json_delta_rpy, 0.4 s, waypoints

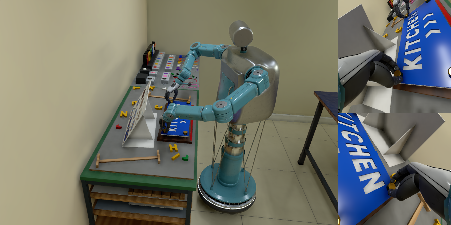R 432 -260 897, 2 1 -100, 98 20 3, 18, tips 13 31 123, 23 64 125, 6 64 124. L 550 114 896, 1 -3 -100, -32 95 -3, 18, tips 17 -30 124, 23 -64 125, 6 -64 124. Base. Camera 811 1461 1820, -18 -85 -50, -98 19 2

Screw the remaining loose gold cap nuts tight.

{"right": {"position": {"x": 3.6, "y": 0.3, "z": 0.3}, "rotation": {"roll": 0.0, "pitch": -0.4, "yaw": -47.5}, "grip": 0.03, "thumb": {"thumb_x": 4.7, "thumb_y": 29.4, "thumb_z": -12.4}, "index": {"index_x": -1.8, "index_y": -15.1, "index_z": -5.2}, "middle": {"middle_x": 0.3, "middle_y": -11.3, "middle_z": -4.4}}, "left": {"position": {"x": 0.9, "y": -1.1, "z": 0.0}, "rotation": {"roll": -0.1, "pitch": 0.1, "yaw": -32.2}, "grip": 0.04, "thumb": {"thumb_x": 0.8, "thumb_y": -29.8, "thumb_z": -12.7}, "index": {"index_x": -2.0, "index_y": 12.6, "index_z": -4.5}, "middle": {"middle_x": -1.0, "middle_y": 13.0, "middle_z": -6.0}}, "base": {"forward": 0.0, "left": -0.1, "turn_left": 0.0}}
